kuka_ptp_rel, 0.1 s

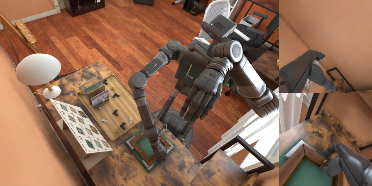R joints 83 13 -117 71 111 -26 -30, 501 40 41, -1 -1 -100, 28 96 -1, 24, tips 14 25 124, 23 64 125, 7 64 125, -10 43 56, -22 42 51. L joints 124 13 -67 72 49 -88 51, 569 39 710, 59 0 -81, -81 0 -59, 96, tips 15 12 123, 21 -106 124, 4 -106 125, -13 -107 122, -28 -104 102. Torso joints 321. Base. Camera 893 36 1145, -53 -27 -81, -56 82 8

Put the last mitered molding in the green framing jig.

R: GRIP(25.7)
R: SET_thumb({thumb_x 0.0, thumb_y -2.3, thumb_z 0.1})
R: SET_index({index_x -0.1, index_y 1.2, index_z 0.0})
R: SET_middle({middle_x 0.0, middle_y 1.1, middle_z 0.0})
